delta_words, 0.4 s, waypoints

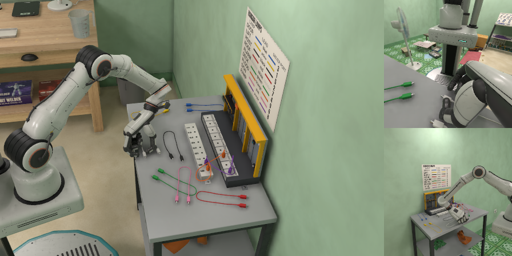R -157 1228 1237, 20 87 -44, -91 0 -42, 11, tips 24 43 155, 25 90 157, 9 62 105, -14 57 94, -30 55 85. Base. Camera 2033, 3 65 76, 100 -4 0

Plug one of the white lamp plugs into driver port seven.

R left 3 down 8 away 2 tipaway 0 close 1t500500500i500500500m500500500r500500500l500500500 B500500500
